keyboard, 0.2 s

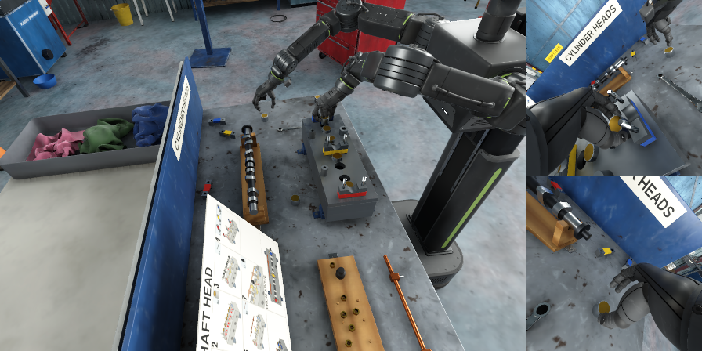R -51 694 1041, 1 100 -1, -99 1 -12, 44, tips 13 11 105, 20 68 105, 5 67 105, -8 33 56, -18 32 50. L 162 621 842, 0 100 0, 99 0 16, 23, tips 13 -21 105, 20 -56 105, 5 -57 105, -8 -36 47, -18 -35 42. Base. Camera 773, -6 73 68, 100 9 0

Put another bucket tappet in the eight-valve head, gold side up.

R> a2 f19 w3 L> x15
